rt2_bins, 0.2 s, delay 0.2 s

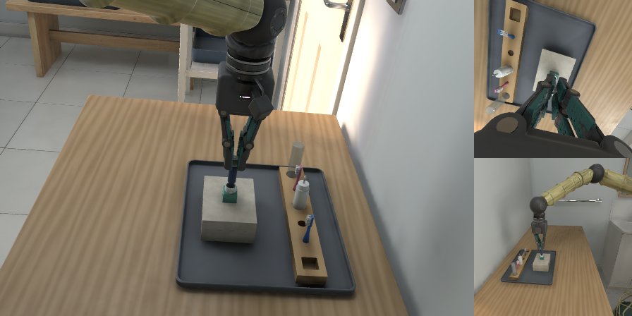R 826 145 145, -1 0 -100, -98 -17 1, 8. Base. Camera 885 -495 582, -7 82 -57, 98 15 10

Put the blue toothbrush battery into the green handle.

0 127 127 124 128 127 128 254 128 128 128
